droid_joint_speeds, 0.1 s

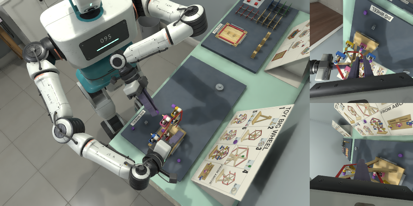R joints 74 14 -64 42 -58 83 8, 570 28 186, -22 84 -50, 12 -48 -87, 0. L joints 106 7 -103 124 -119 96 -14, 429 10 194, 68 8 -72, -57 68 -47, 14. Torso joints 361. Base. Camera 744 -178 972, -39 24 -89, 60 80 -5

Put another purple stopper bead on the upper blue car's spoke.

[0.00, 0.00, 0.00, -0.01, 0.00, 0.00, 0.00, 1.00, 0.19, -0.80, -0.34, -0.36, -0.63, 0.13, -0.11, 1.00, 0.000, 0.000, 0.000, 0.00]
